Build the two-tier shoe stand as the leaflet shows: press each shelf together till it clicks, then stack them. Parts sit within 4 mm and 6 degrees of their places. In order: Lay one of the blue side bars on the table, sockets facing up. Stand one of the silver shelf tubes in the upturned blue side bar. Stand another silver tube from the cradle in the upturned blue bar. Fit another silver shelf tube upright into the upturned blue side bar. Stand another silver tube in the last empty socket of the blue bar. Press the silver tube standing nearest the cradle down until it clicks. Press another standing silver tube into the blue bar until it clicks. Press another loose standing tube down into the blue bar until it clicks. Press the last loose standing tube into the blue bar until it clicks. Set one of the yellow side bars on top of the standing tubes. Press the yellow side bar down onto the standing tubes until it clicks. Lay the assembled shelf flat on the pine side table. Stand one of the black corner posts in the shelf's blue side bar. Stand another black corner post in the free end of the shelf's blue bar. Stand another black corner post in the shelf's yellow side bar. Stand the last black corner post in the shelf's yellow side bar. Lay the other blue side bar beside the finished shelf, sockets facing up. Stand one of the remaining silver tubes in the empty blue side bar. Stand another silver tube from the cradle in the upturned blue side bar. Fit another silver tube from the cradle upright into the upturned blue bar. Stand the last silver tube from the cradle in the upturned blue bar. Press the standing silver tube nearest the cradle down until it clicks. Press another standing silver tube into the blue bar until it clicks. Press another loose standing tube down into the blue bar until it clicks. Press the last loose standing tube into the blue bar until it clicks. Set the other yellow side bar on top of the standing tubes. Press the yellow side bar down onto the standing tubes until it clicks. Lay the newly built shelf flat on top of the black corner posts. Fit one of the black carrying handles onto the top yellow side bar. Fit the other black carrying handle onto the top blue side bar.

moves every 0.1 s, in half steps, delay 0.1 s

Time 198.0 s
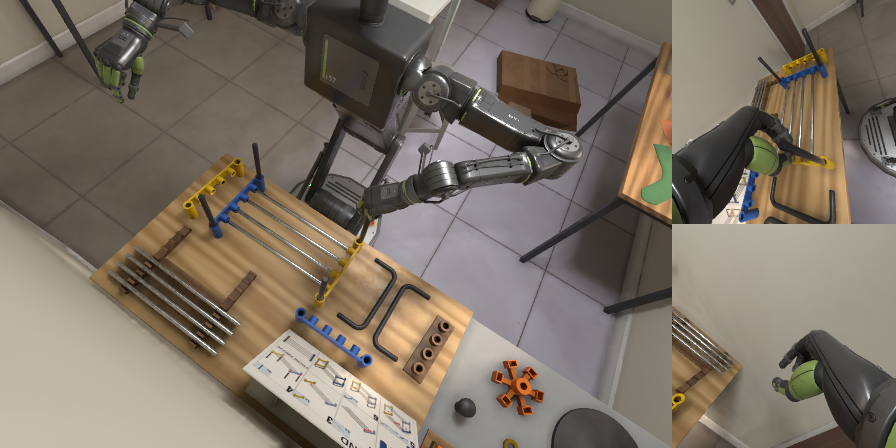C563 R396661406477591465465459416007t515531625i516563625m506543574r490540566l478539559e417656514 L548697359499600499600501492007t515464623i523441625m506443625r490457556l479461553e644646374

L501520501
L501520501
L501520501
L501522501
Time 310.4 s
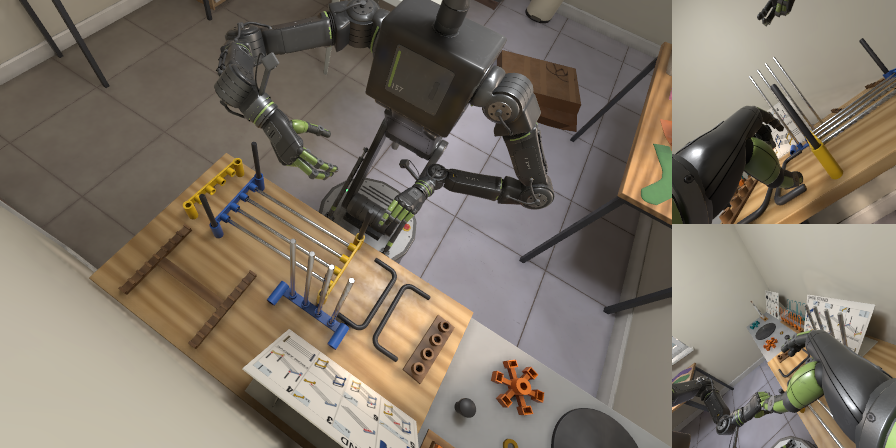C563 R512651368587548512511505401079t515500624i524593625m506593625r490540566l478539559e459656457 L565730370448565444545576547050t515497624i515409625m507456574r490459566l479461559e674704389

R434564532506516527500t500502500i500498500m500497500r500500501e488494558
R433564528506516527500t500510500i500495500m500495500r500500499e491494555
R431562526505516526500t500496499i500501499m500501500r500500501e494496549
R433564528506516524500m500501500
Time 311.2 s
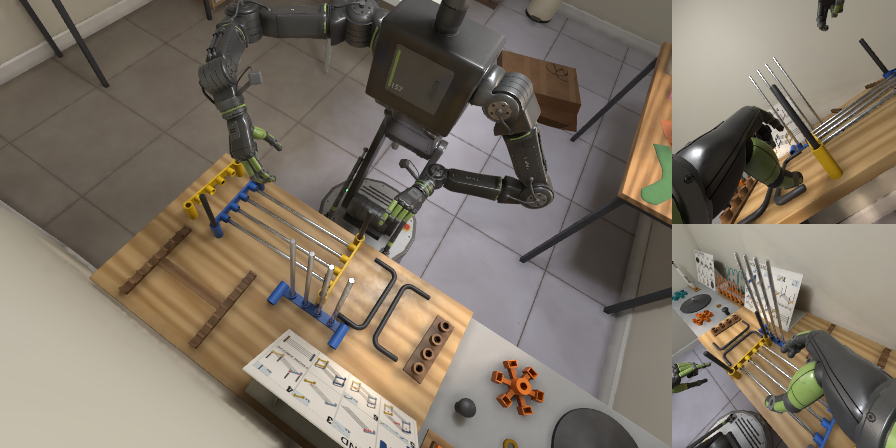C563 R481681380564577500482514403073t515503624i524591625m506591625r490540566l478539559e456656479 L565730370448565444545576547050t515497624i515409625m507456574r490459566l479461559e674704389

R431564520508516526500
R432564518506516524500
R430564516505516526500
R432564515505516526500
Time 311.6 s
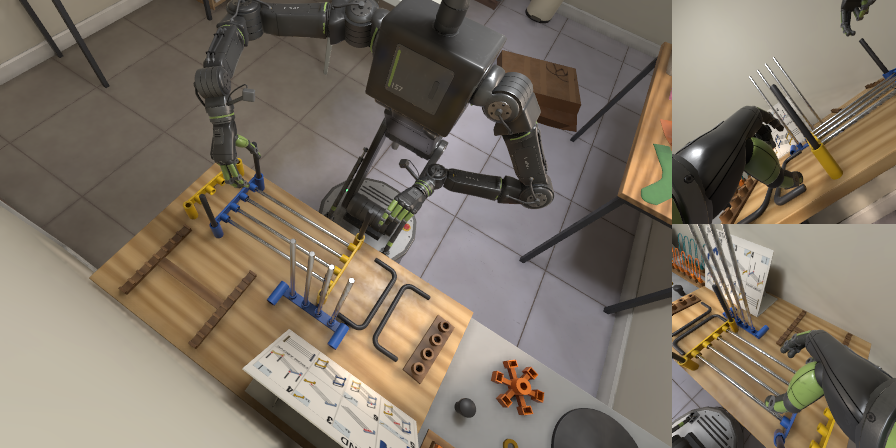C563 R464696384548588497468514406073t515503624i524591625m506591625r490540566l478539559e456657484 L565730370448565444545576547050t515497624i515409625m507456574r490459566l479461559e674704389

R432564515506516524500e501502510
R430564513506516524500
R429562512506516524500
R429564509506516524500
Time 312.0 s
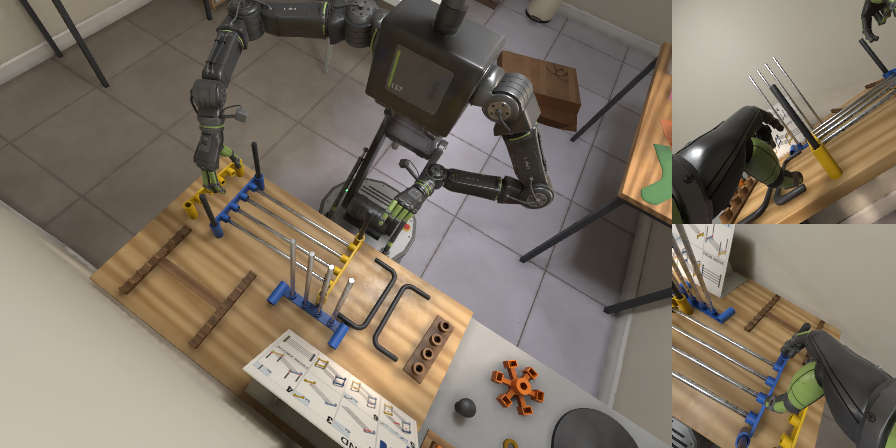C563 R448711387531595496455511412073t515503624i524591625m506591625r490540566l478539559e457658486 L565730370448565444545576547050t515497624i515409625m507456574r490459566l479461559e674704389

R428564505505516526500
R429564501506514524500
R431560494505514523500
R435554489505514520500
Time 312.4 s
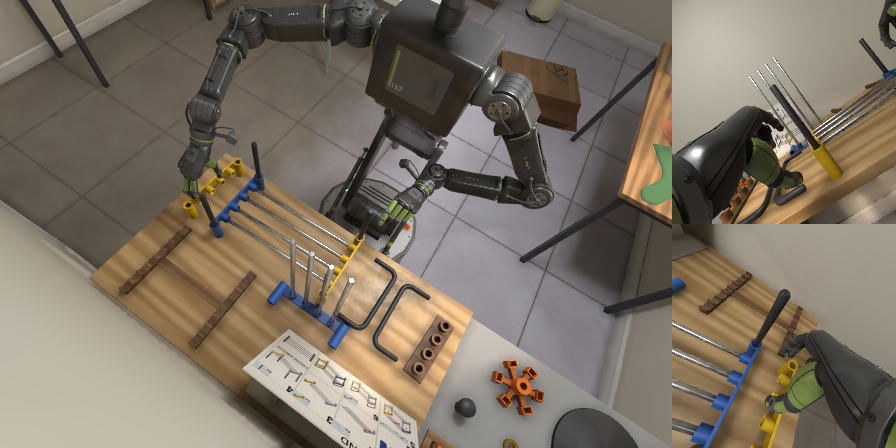C563 R431726388513599499443506418073t515503624i524591625m506591625r490540566l478539559e457662482 L565730370448565444545576547050t515497624i515409625m507456574r490459566l479461559e674704389

R448542491504510516500
R463528493502506511500
R482512495
R496502498500502503500
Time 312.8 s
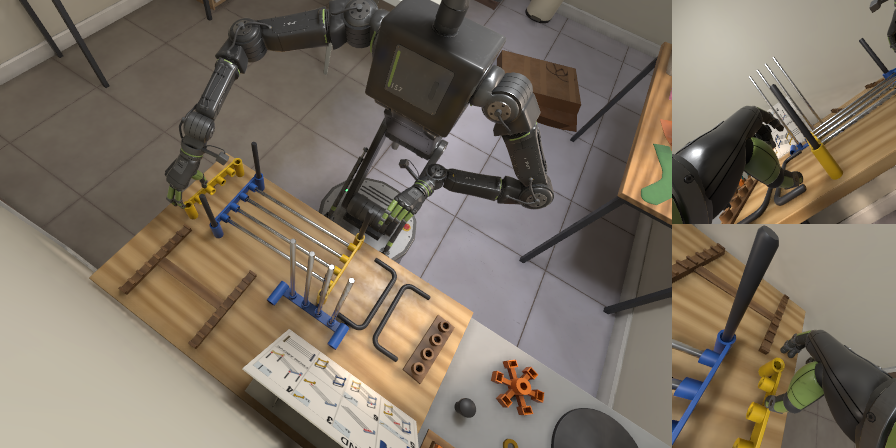C563 R418736387502600501437502422073t515503624i524591625m506591625r490540566l478539559e458667475 L565730370448565444545576547050t515497624i515409625m507456574r490459566l479461559e674704389

hold
hold
R503496500
hold
R504494499
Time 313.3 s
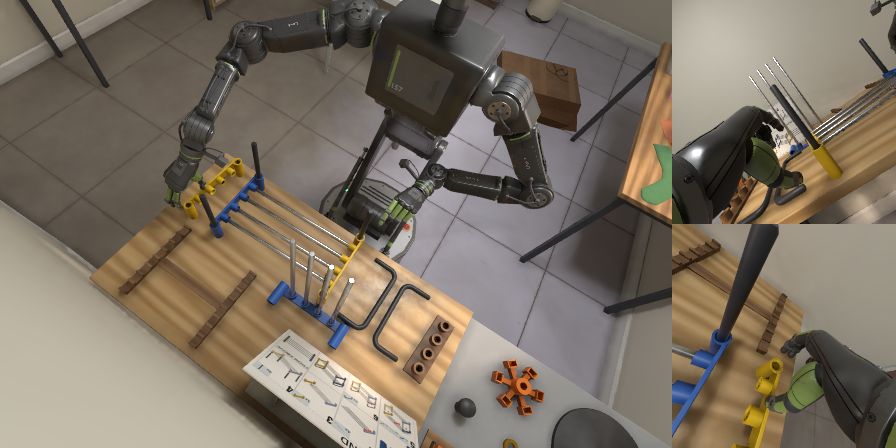C563 R418736386500600501436501423073t515503624i524591626m506591625r490540566l478539559e458667474 L565730370448565444545576547050t515497624i515409625m507456574r490459566l479461559e674704389

hold
hold
hold
R500512500
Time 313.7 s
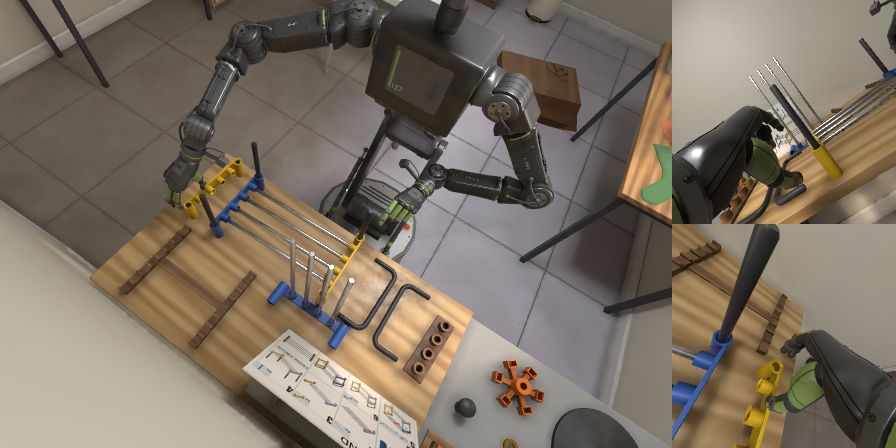C563 R418736386500600501436501423073t515503624i524591626m506591625r490540566l478539559e458667474 L565730370448565444545576547050t515497624i515409625m507456574r490459566l479461559e674704389

R500526500
R503532500
R503530500
R503528500e503508489
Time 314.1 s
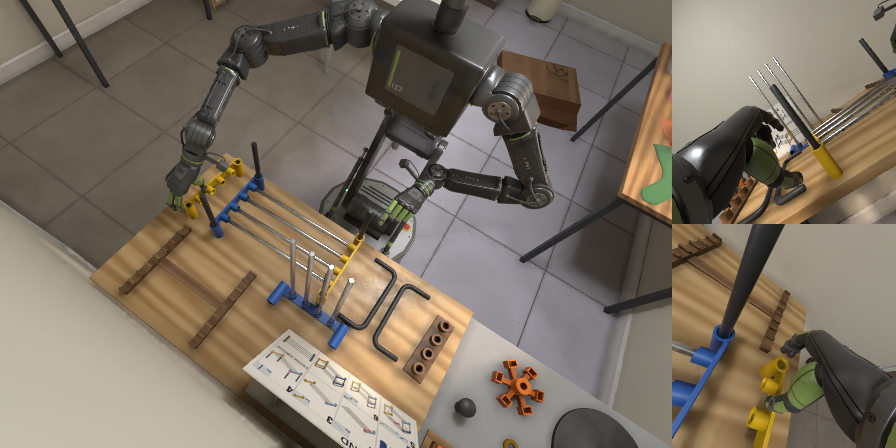C563 R418742386501600501436501423073t515503624i524591626m506591625r490540566l478539559e459670473 L565730370448565444545576547050t515497624i515409625m507456574r490459566l479461559e674704389

R501526501
R501514501
hold
hold
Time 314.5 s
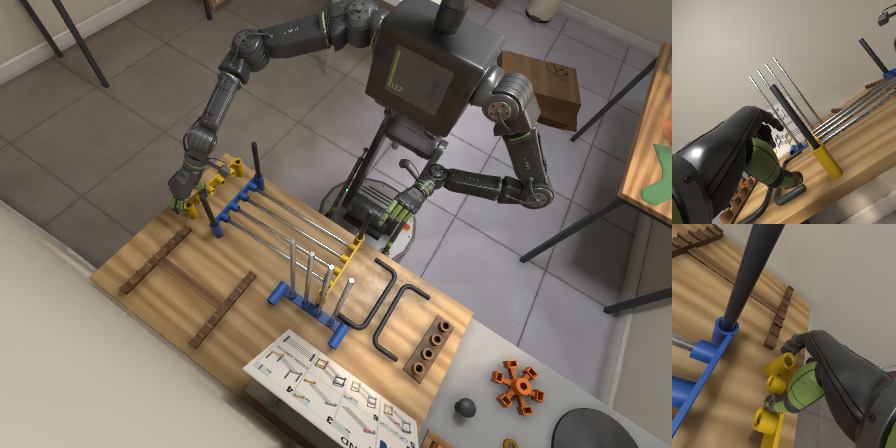C563 R418747386501600501436501423073t515503624i524591625m506591625r490540566l478539559e460671471 L565730370448565444545576547050t515497624i515409625m507456574r490459566l479461559e674704389

Rt500508500i500495500m500494500
Rt500513500i500489500m500488500
Rt500507500i500489500m500489500
Rt500499500i500501500m500501500
Rt500512500i500499500m500498500r500500499
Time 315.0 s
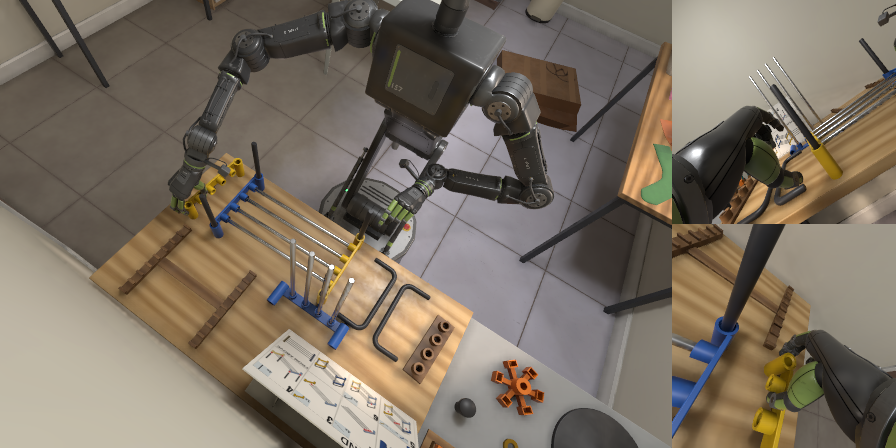C563 R418747386500600501436501423060t515507624i524583626m506583625r490540566l478539559e460671471 L565730370448565444545576547050t515497624i515409625m507456574r490459566l479461559e674704389

Rt501523498i499494499m500493498r500500497l501501498
Rt501529496i499487499m500487498
Rt501526496i499486499m500486497r500500497l501501497
Rt501526495i499485498m500485497r500500497
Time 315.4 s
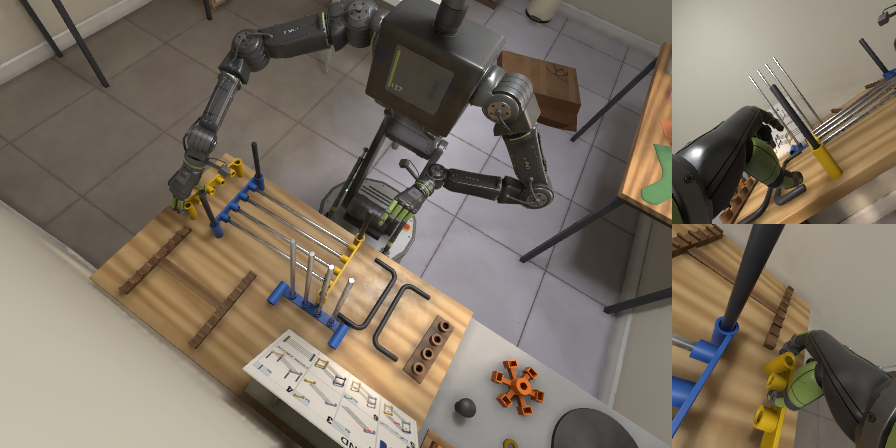C563 R418747386500600501436501423058t515512624i524584625m506585625r490540564l479540557e460671471 L565730370448565444545576547050t515497624i515409625m507456574r490459566l479461559e674704389

Rr500500497l500500498
Rr500500497l500500498
Ri498486499l501498499
hold
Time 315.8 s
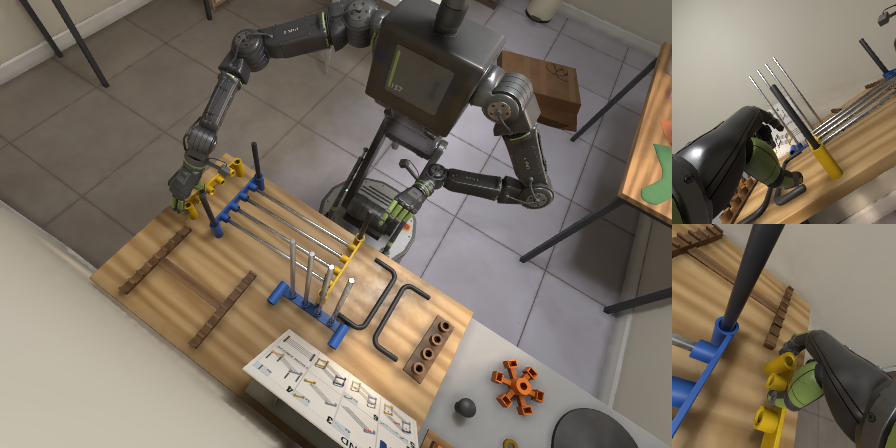C563 R418747386500600501436501423057t515511624i524583625m506584625r490540560l479540554e460671471 L565730370448565444545576547050t515497624i515409625m507456574r490459566l479461559e674704389

hold
hold
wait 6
R503478500
R504458499499498501500
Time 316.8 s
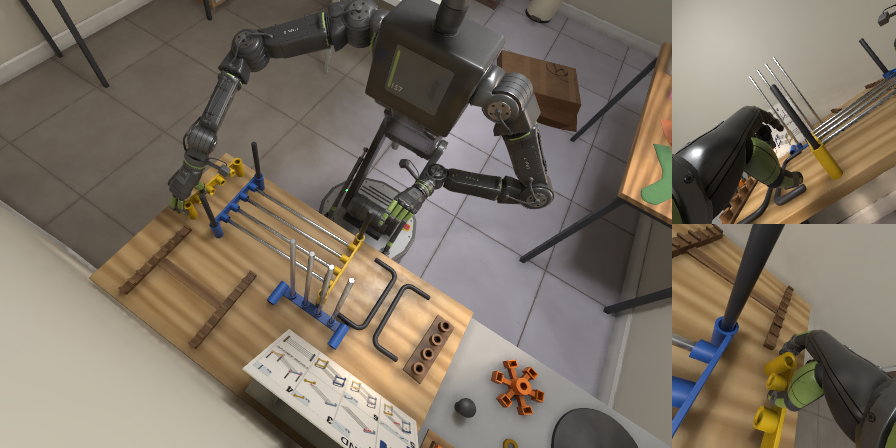C563 R418747386500600501436501423057t515512624i524583625m506584625r491540560l480538554e460671471 L565730370448565444545576547050t515497624i515409625m507456574r490459566l479461559e674704389

R513434493498496504500
R525418485500496506500
R530404480500494508500
R533398477498492510500e491462508
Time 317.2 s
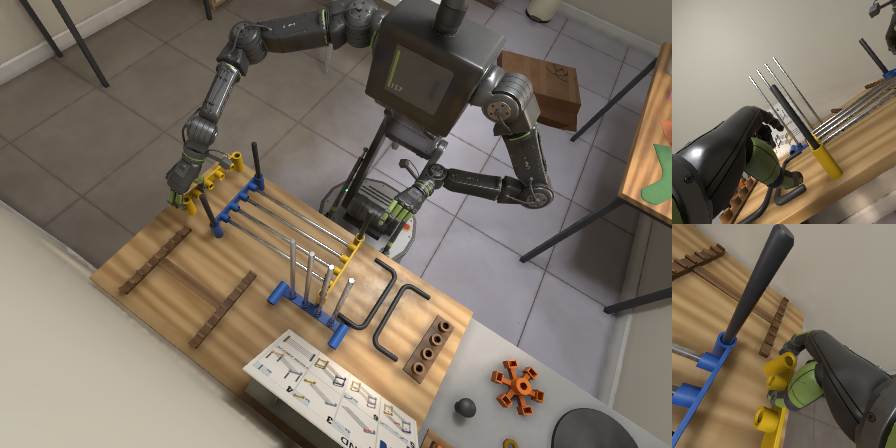C563 R420734384498600500438499422057t515512624i524583625m506584625r491540560l480538554e458667474 L565730370448565444545576547050t515497624i515409625m507456574r490459566l479461559e674704389

R533396477498492510500e493460507
R533396477498492510500
R532396478498492510500
R533396477500492508500
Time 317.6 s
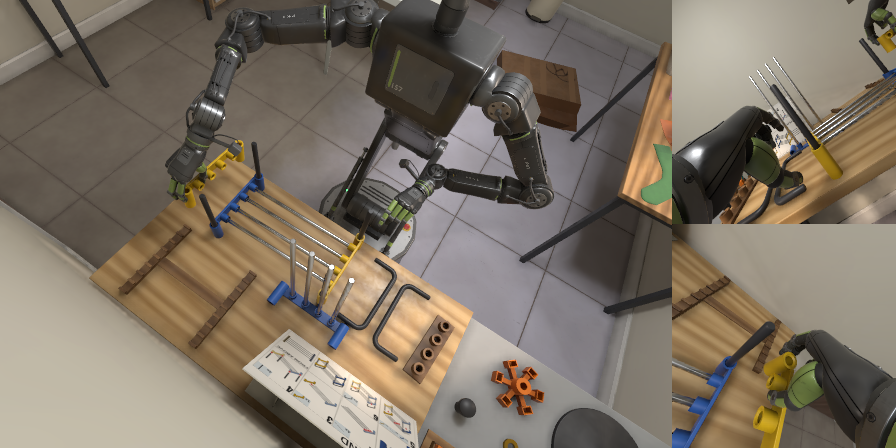C563 R426712379490599498443493418057t515512624i524583625m506584625r491540560l480538554e457659476 L565730370448565444545576547050t515497624i515409625m507456574r490459566l479461559e674704389

R535396478500494508500
R535396478498492510500
R533396477498492510500e499462479
R535396476498492510500e499460476
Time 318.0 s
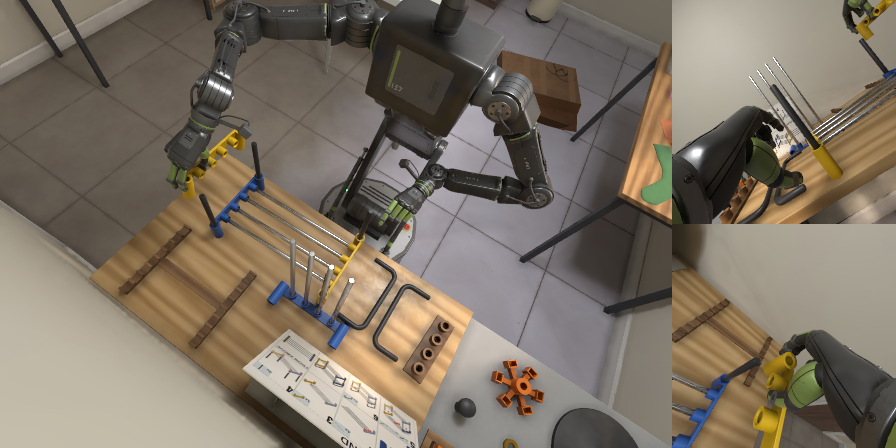C563 R433690374483598496448487415057t515512624i524583625m506584625r491540560l480538554e456653473 L565730370448565444545576547050t515497624i515409625m507456574r490459566l479461559e674704389

R535396478500492511500e504458469
R535398478500492511500
R536398477498492510500
R539398474498490513500
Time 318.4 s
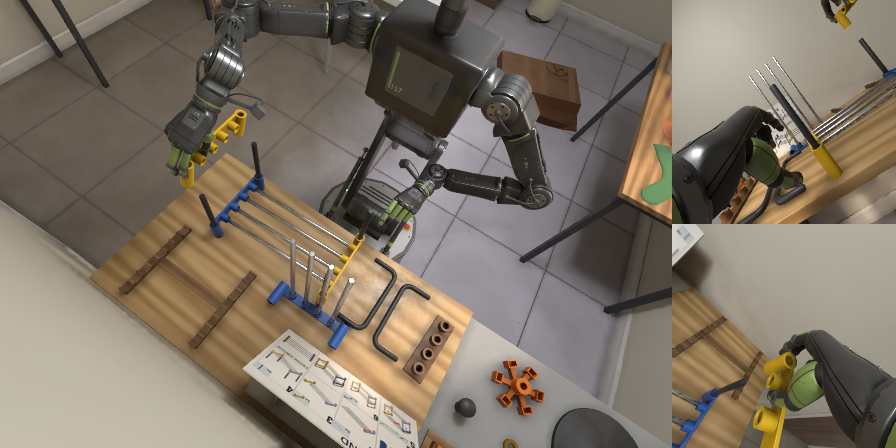C563 R439668369475597494455483413057t515512624i524583625m506584625r491540560l480538554e457644468 L565731370448565444545576547050t515497624i515409625m507456574r490459566l479461559e674705389

R546410467498488518500
R556424461496484523500
R565450455495480527500
R566474457493478531500e509486472
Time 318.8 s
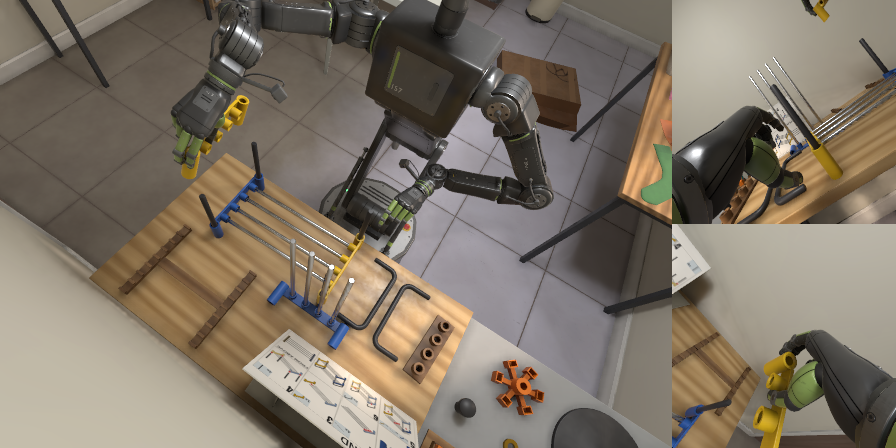C563 R449649361464593489466476409057t515512624i524583625m506584625r491540560l480538554e459636459 L565730370448565444545576547050t515497624i515409625m507456574r490459566l479461559e674705389

R565492458493478531500e508494473
R564498460495478530500e509496472
R564504457495476530500
R562500458495476530500
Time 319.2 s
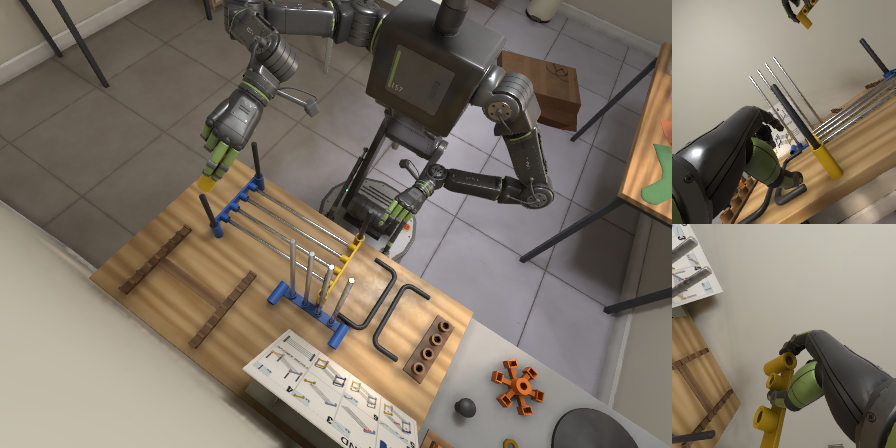C563 R462645351446581477488466407057t515512624i524583625m506584625r491540560l480538554e461634452 L565730370448565444545576547050t515497624i515409625m507456574r490459566l479461559e674704389

R564502460495478530500
R564502460493478531500
R562502458493478531500
R561502459495476530500e517500468
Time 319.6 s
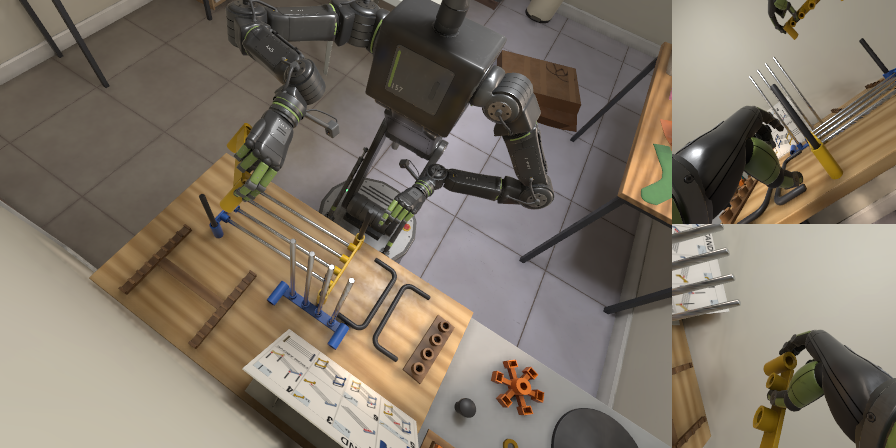C563 R475645341434566464512462408057t515512624i524583625m506584625r491540560l480538554e464636445 L565730370448565444545576547050t515497624i515409625m507456574r490459566l479461559e674704389

R561502459495476530500e519500465
R559500461495478530500e519504465
R559502458495478530500e522506462
R559502458493478531500e522504465
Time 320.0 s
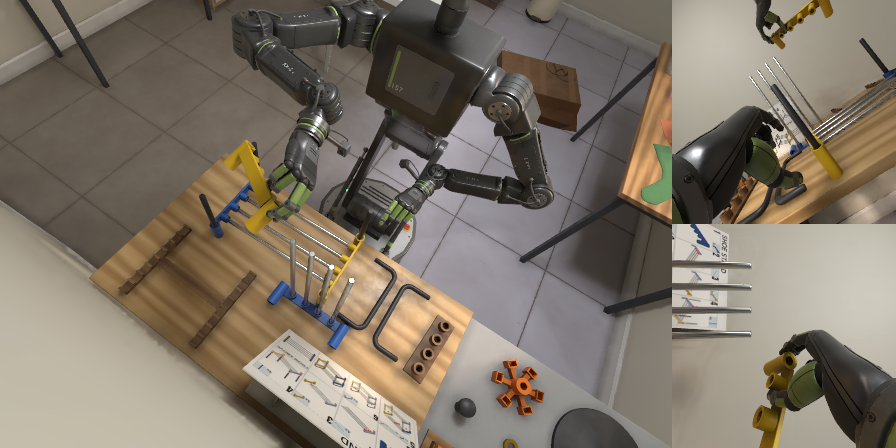C563 R488646331429549450536464414057t516512624i524583625m506584625r491540560l480538554e468636437 L565730370448565444545576547050t515497624i515409625m507456574r490459566l479461559e674704389

R561504457493478531500e527506461
R567504454493476531500e528502463
R571508450495476530500
R575510446495478530500
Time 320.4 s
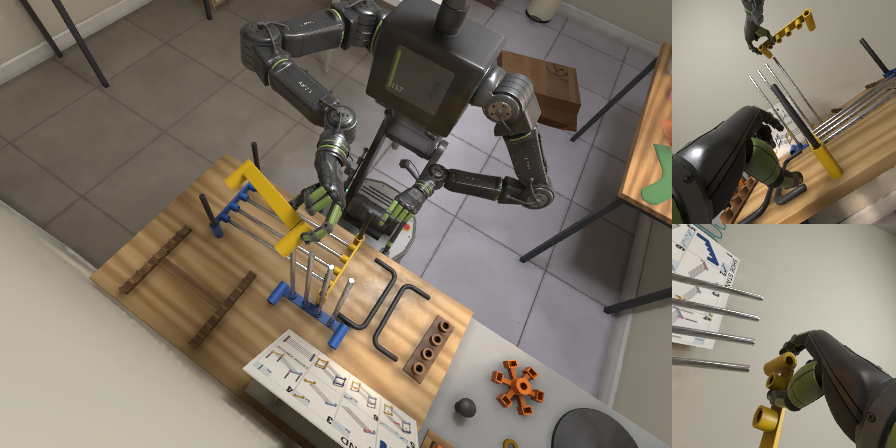C563 R502646319429530436558472424057t516512624i524583625m506584625r491540560l480538554e474637429 L565730370448565444545576547050t515497624i515409625m507456574r490459566l479461559e674704389

R578514443495478530500
R580516442495478530500
R580514442493478528500e557508452
R574514447495480527500
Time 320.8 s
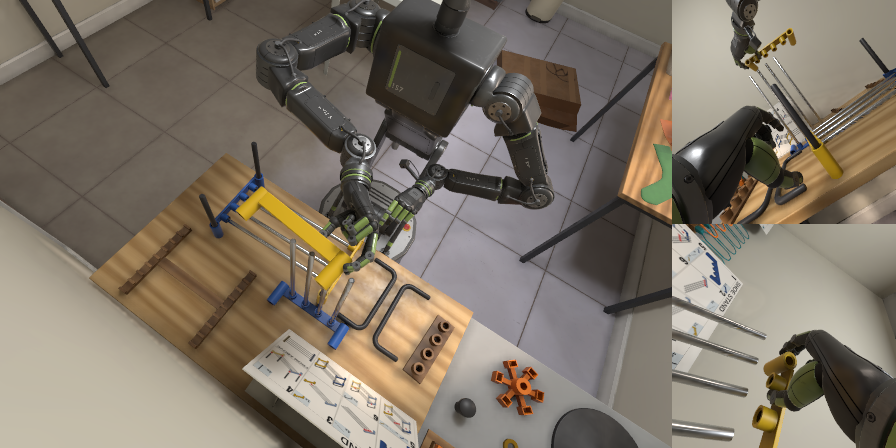C563 R519649306437512424575484435057t516512624i524584625m506584625r491540560l480538554e484640418 L565731370448565444545576547050t515497624i515409625m507456574r490459566l479461559e674704389

R551518463495486518500
R526524484498492510500
R507514496
hold
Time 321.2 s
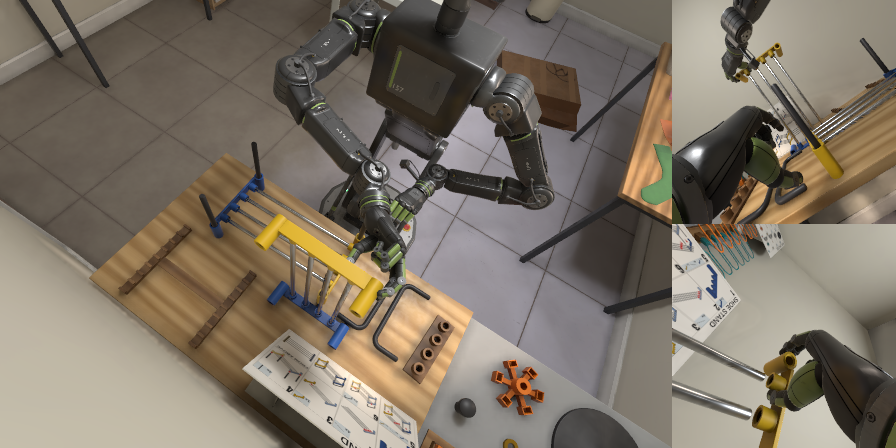C563 R532653297444501417583494444057t516512624i524584625m506584625r491540560l480538554e493643411 L566731370448565444545576547050t515497624i515409625m507456574r490459566l479461559e674704389

hold
hold
R501498504499500501500
hold
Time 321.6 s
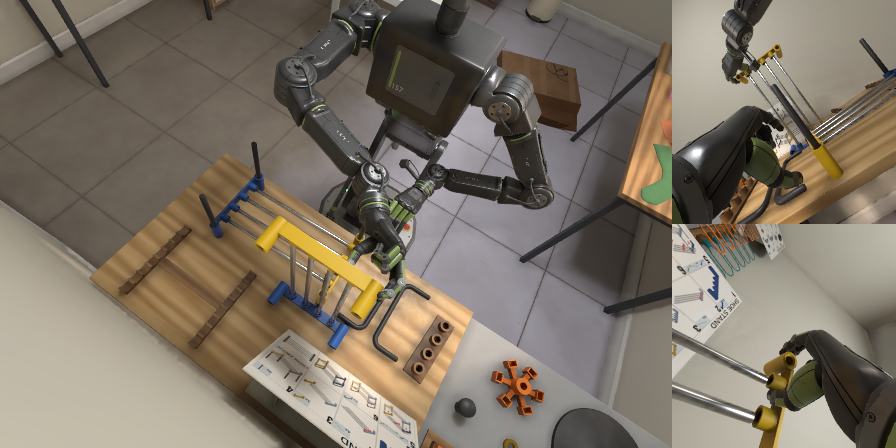C563 R532654296445501417583494445057t516512624i524584625m506584625r491540560l480538554e494644411 L565730370448565444545576547050t515497624i515409625m507456574r490459566l479461559e674704389

R497498506500500503500
R494500508500498506500
R494502508500496506500
R497504506500498503500
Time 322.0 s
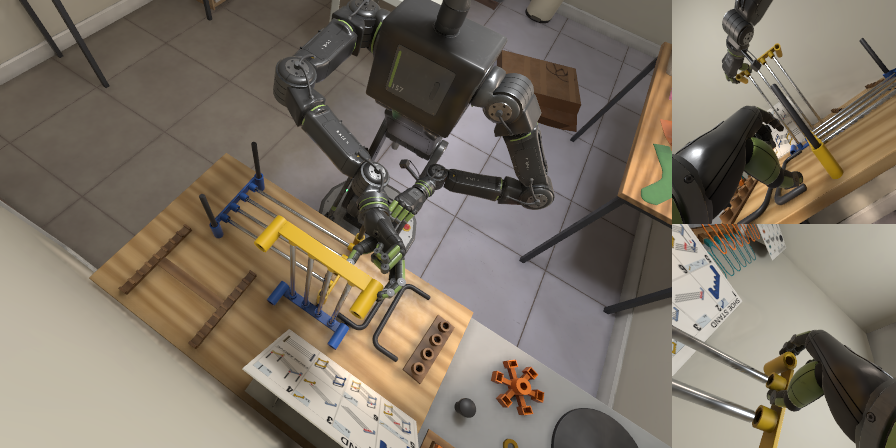C563 R532654297445499416583496445057t516512624i524584625m506584625r491540560l480538554e493644412 L566730370448565444545576547050t515497624i515409625m507456574r490459566l479461559e674704389

R497506503
R500508503
R500510503
R498510504
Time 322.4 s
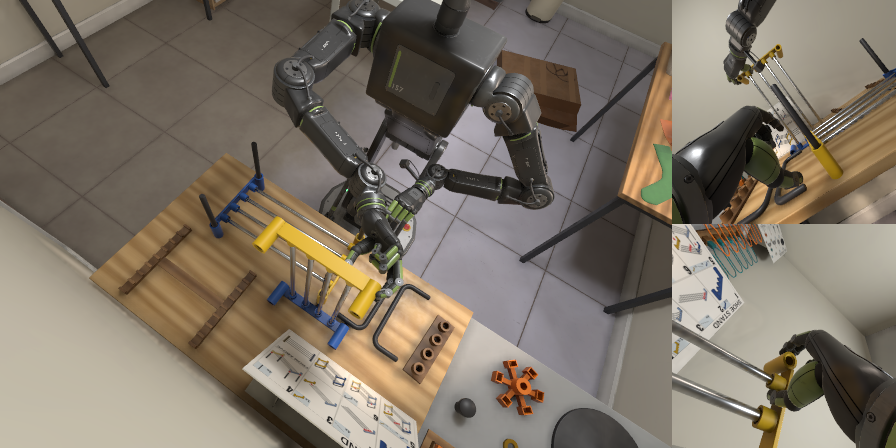C563 R531656297446498416584497446057t516512624i524584625m506584625r491540560l480538554e492645412 L565730370448565444545576547050t515497624i515409625m507456574r490459566l479461559e674704389

R498506504
hold
hold
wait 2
R497498506
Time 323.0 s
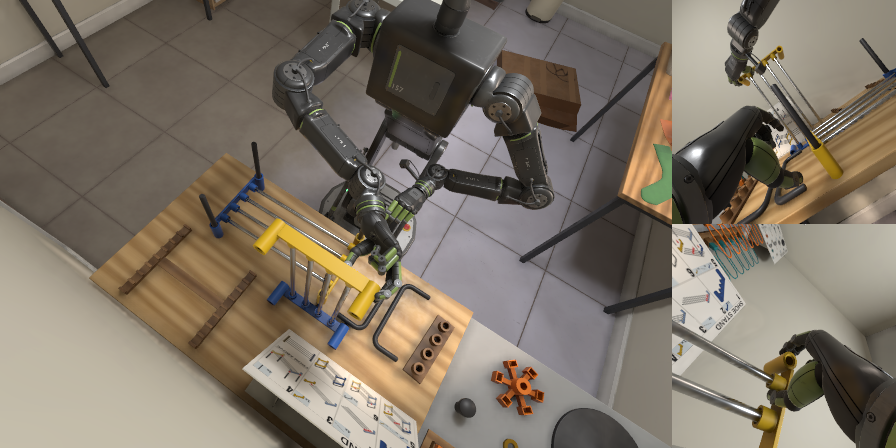C563 R531658297446498416584496446057t516512624i524584625m506584625r491540560l480538554e492647412 L566730370448565444545576547050t515497624i515409625m507456574r490459566l479461559e674704389

R496498507
hold
hold
hold
R498502504
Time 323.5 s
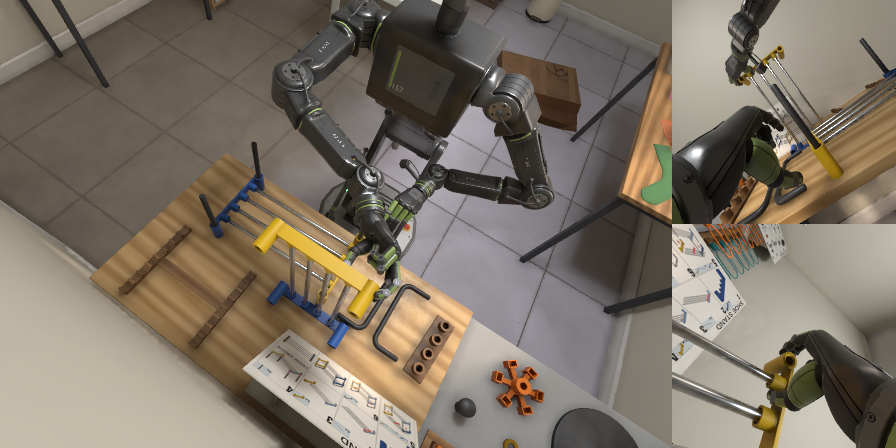C563 R531658298446498416584496446057t516512624i524584625m506584625r491540560l480538554e492647412 L566730370448565444545576547050t515497624i515409625m507456574r490459566l479461559e674704389

R498508504
R497512506
R497510506
R500506506
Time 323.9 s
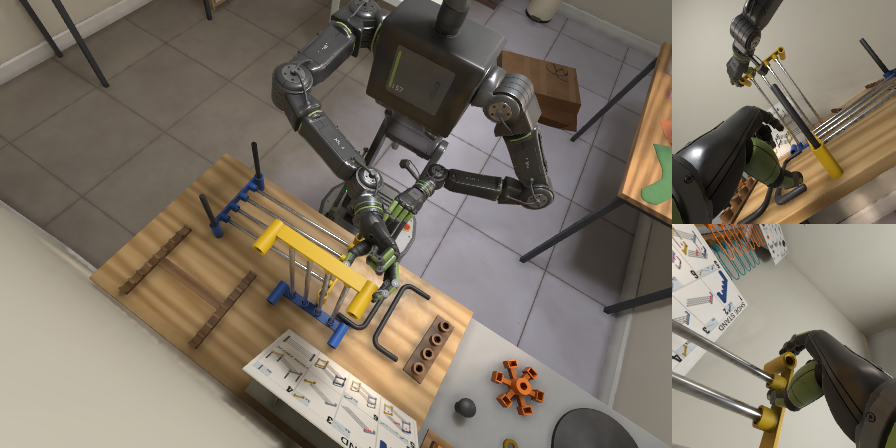C563 R530660298446498416584497446057t516512624i524584625m506584625r491540560l480538554e492648412 L566730370448565444545576547050t515497624i515409625m507456574r490459566l479461559e674704389

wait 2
R500498503
Rt500520497i499489499m500489498l500499500
Rt500507500i500496500m500496500l499500500
Rt500499500i500501500m500501500l500501500
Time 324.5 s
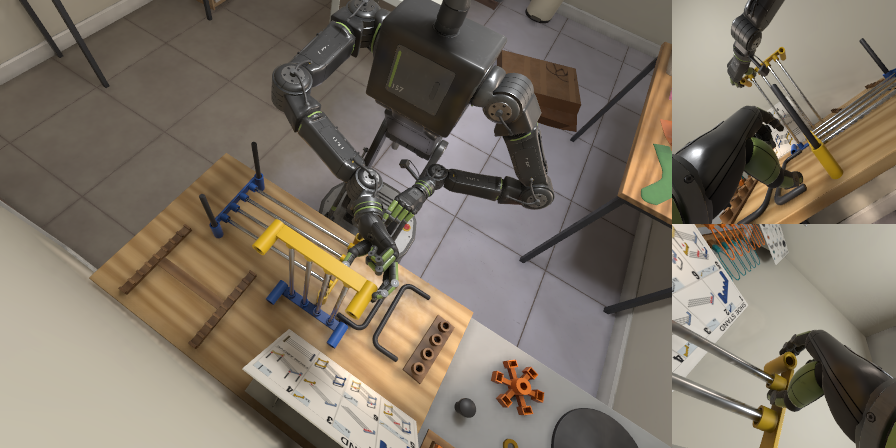C563 R530661298446498416584496446058t516511624i524584625m505584625r491540559l479538554e491649413 L565730370448565444545576547050t515497624i515409625m507456574r490459566l479461559e674704389

Rt500497500i500503500m500503500l501500500
Rt500496500i500505500m500505500l501500500
Rt500486500i500513500m501514500r500500502l500500502
Rt500489500i500509500m501509500r500500504l500500503
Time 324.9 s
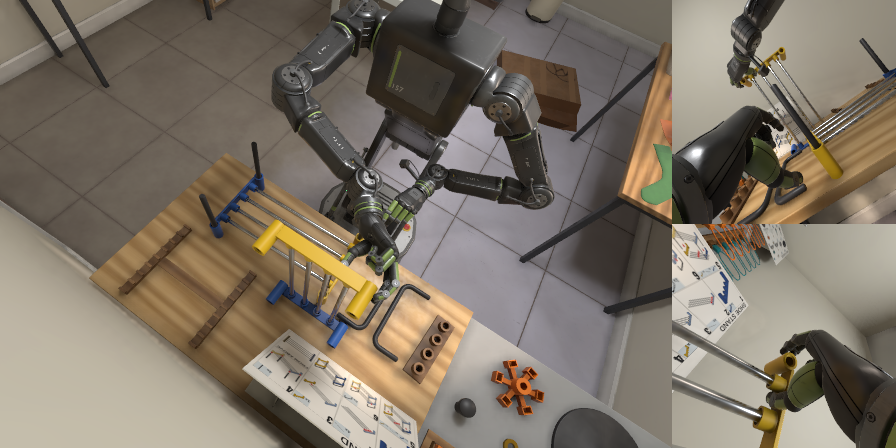C563 R531661298446498416584497446067t516507624i524589625m505589625r490540559l479538554e491649413 L565730370448565444545576547050t515497624i515409625m507456574r490459566l479461559e674704389

Rt500494500i500504500m501503500r500500504
Rt500498500r499501503
R500498503m500499500r500500502l500500501
R501500501r500500502l500500501
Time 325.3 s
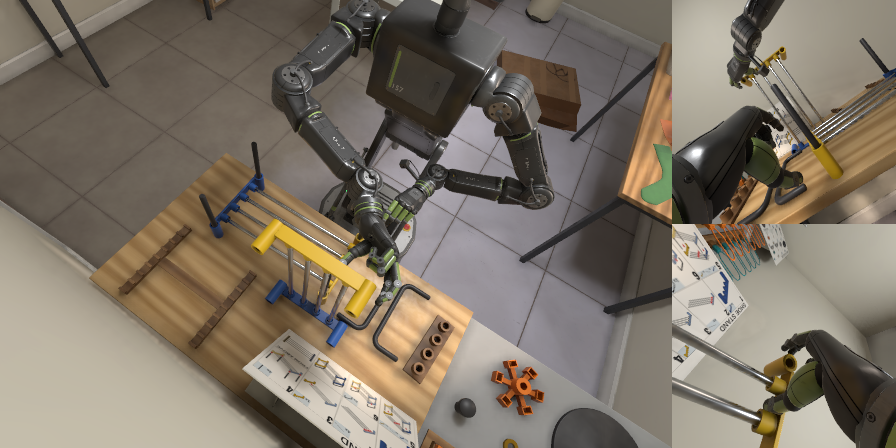C563 R531661298446498416584497446082t516498625i524596626m507596626r490540564l479538557e491649413 L566730370448565444545576547050t515497624i515409625m507456574r490459566l479461559e674704389

R501502501t499500500
R501502501l500501501
R503502500t500501500
R504500502l500501501
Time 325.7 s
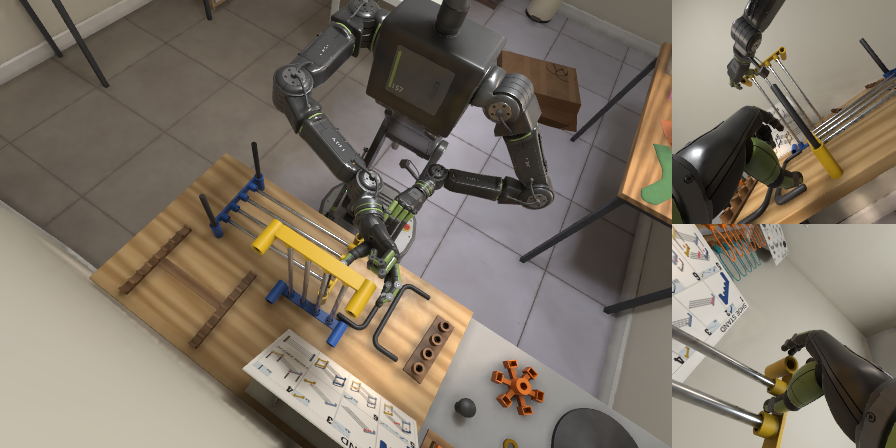C563 R531662298446498416584497446083t515498625i524595626m506595626r490540566l479538559e492650412 L565730370448565444545576547050t515497624i515409625m507456574r490459566l479461559e674704389

R508500512
R511498523
R511498526e494494503
R513498526e496490501
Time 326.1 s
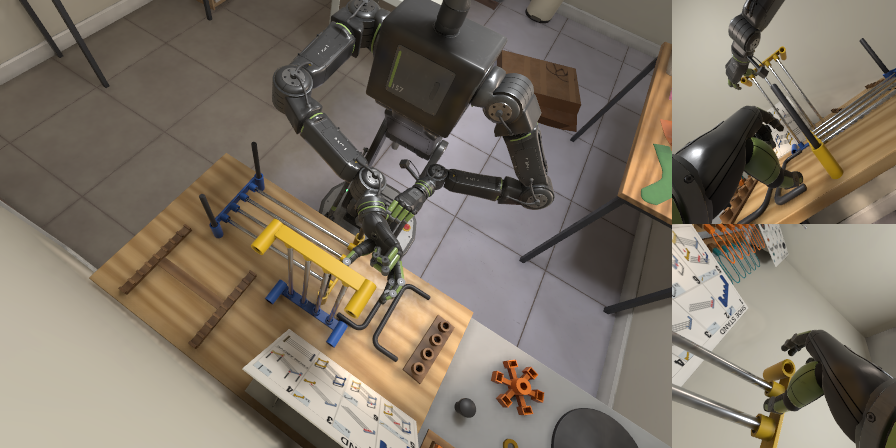C563 R533662300446498416584497446082t515499625i524595626m506595626r490540566l478539559e492650412 L566730370448565444545576547050t515497624i515409625m507456574r490459566l479461559e674704389

R515498525
R512496522
R505496514
hold
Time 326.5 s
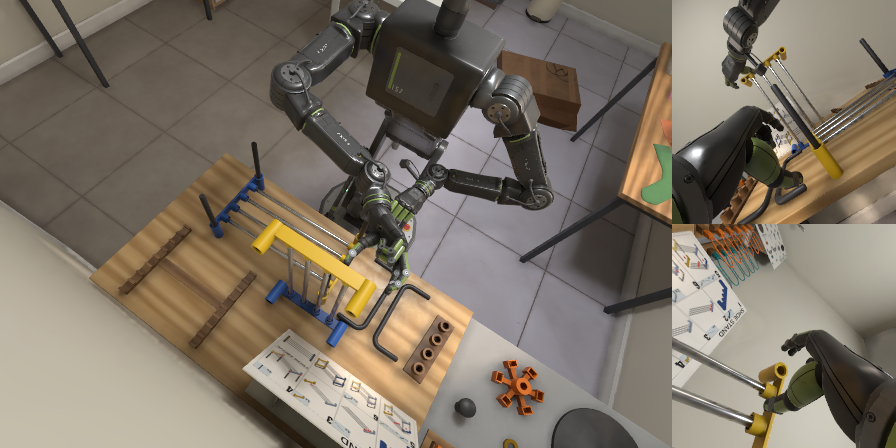C563 R536662304446498416584497446082t515499625i524595626m506595626r490540566l478539559e491649413 L566730370448565444545576547050t515497624i515409625m507456574r490459566l479461559e674705389

hold
R500498503
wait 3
R501498501
hold
hold
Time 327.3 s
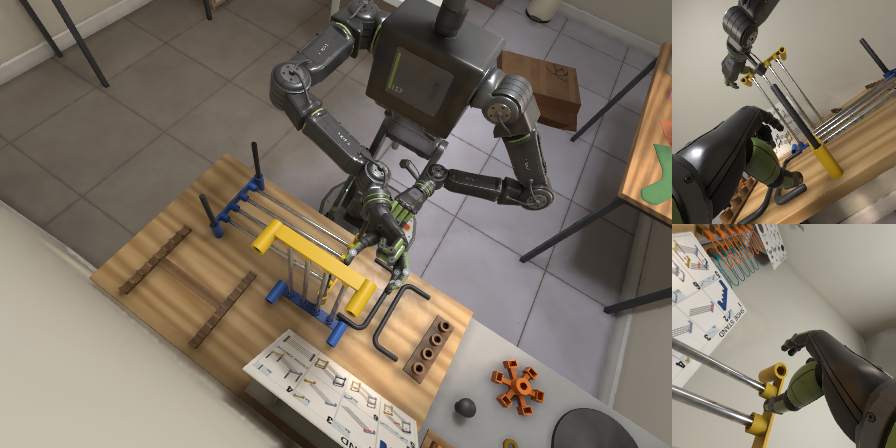C563 R536662304446498416584497446082t515499625i524595626m506595626r490540566l478539559e491649413 L565730370448565444545576547050t515497624i515409625m507456574r490459566l479461559e674705389

hold
Le495496486
Le486490461
L499498501e479484446
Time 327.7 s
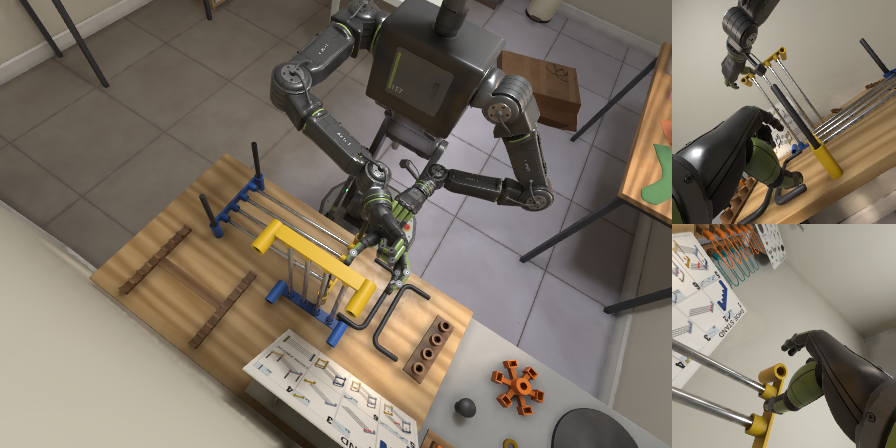C563 R536662304446498416584497446082t515499625i524595626m506595626r490540566l478539559e491649413 L566730370448565444545576547050t515497624i515409625m507456574r490459566l479461559e674705388

L499498501e475482444
Le473480445
Le470482448
Le469482450
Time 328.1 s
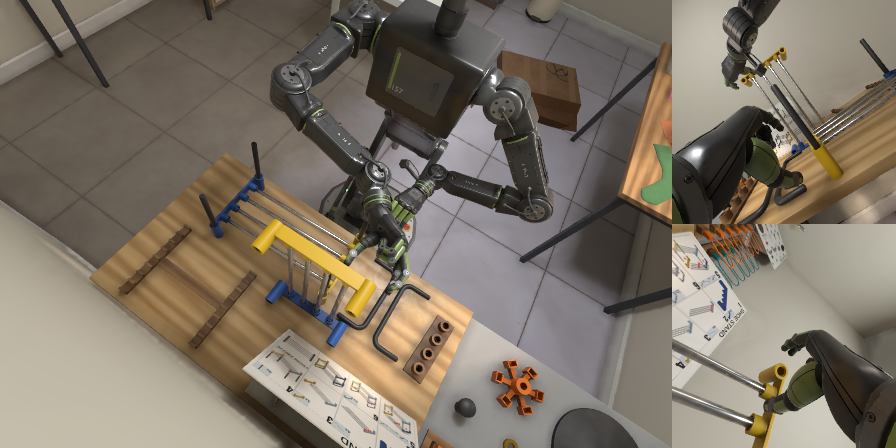C563 R536662304446498416584497446082t515499625i524595626m506595626r490540566l478539559e491649413 L565730370448565444545576547050t515497624i515409625m507456574r490459566l479461559e669701376

L498496504e465480451
Le462480454
Le460478455
Le456478456
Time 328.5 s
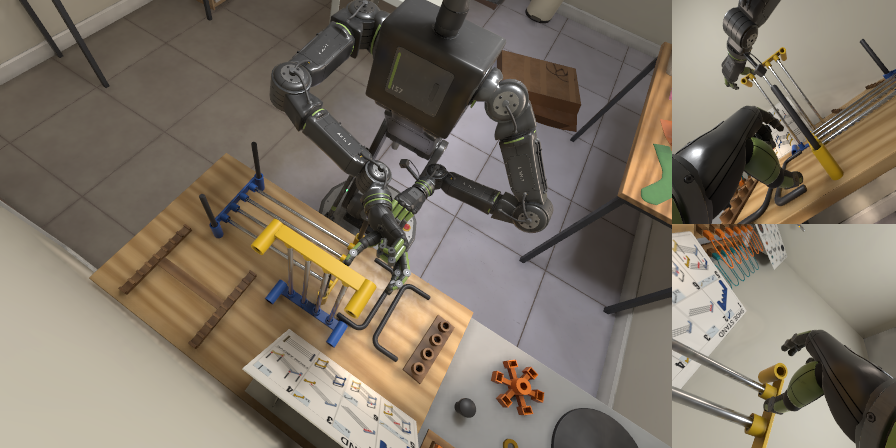C563 R536662304446498416584497446082t515499625i524595626m506595626r490540566l478539559e491649413 L566730370448565444545576547050t515497624i515409625m507456574r490459566l479461559e661697366

Le453476456
Le450476459
Le446476460
L498498504500502500500e440474463
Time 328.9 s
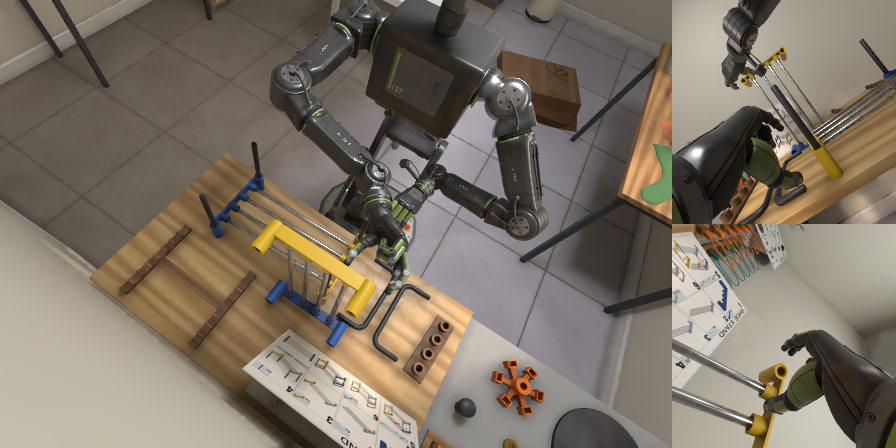C563 R536662304446498416584497446082t515499625i524595626m506595626r490540566l478539559e491649413 L566730370448565444544576547050t515497624i515409625m507456574r490459566l479461559e651692357

Le436474467
L499498501e432472471
Le447480481
hold
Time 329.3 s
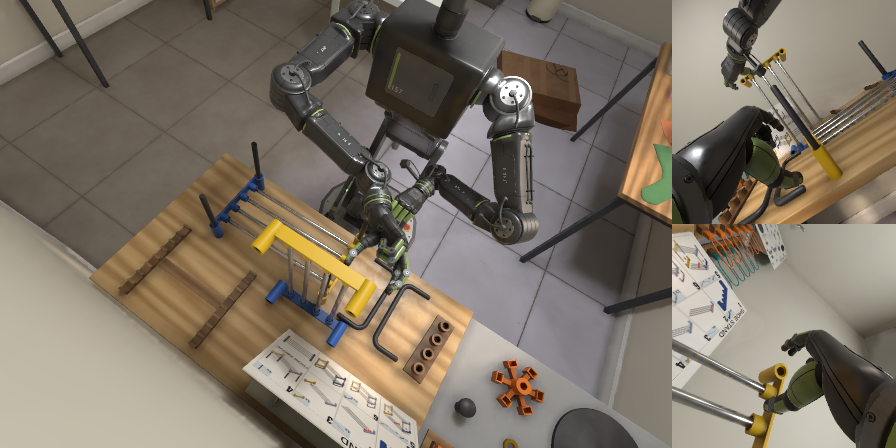C563 R536662304446498416584497446082t515499625i524595626m506595626r490540566l478539559e491649413 L565730370447564445545576546050t515497624i515409625m507456574r490459566l479461559e637686349

hold
hold
R502498523500500497500 L505482485504496507500t500490500i500510500e535490500
R499498542500504492500 L508464462509494513500t500488500i500512500e574476502
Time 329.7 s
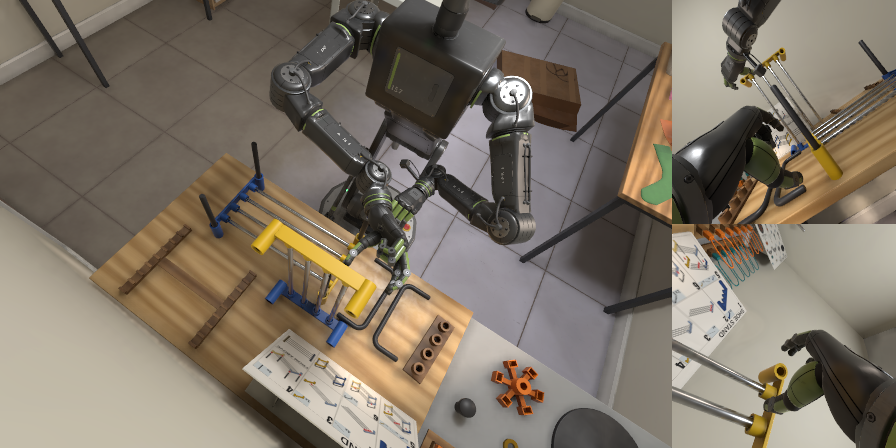C563 R536662305446499416584497446082t515499625i524595626m506595626r490540566l478539559e491649413 L565730369447565445544576547049t515497624i515410625m507456574r490459566l479461559e634685348

R480496552502510482500 L515448442514494520500t500489500i500512500e605460506
R461494555502514473500 L518436428516492526500t500490500i500512500e614454516
R449494559501516469500 L519430421518490527500t500491500i500512500e603446519
R446492562502516468500 L519428421519490529500t500491500i500512500
